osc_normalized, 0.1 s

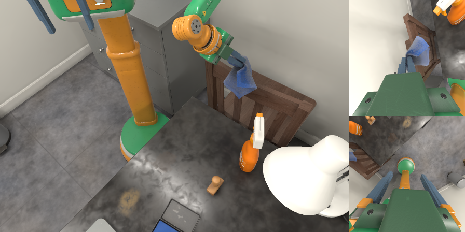R 330 10 1255, 0 0 -100, 0 -100 0, 80. L 318 425 1068, -19 66 -72, 44 -60 -67, 4. Camera 825 238 1576, -56 -3 -83, 8 99 -8

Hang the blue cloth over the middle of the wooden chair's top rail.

[0.000, 0.000, 0.000, 0.000, 0.000, 0.000, -1.00, -0.081, 0.120, 0.005, 0.049, 0.045, -0.006, 1.00]
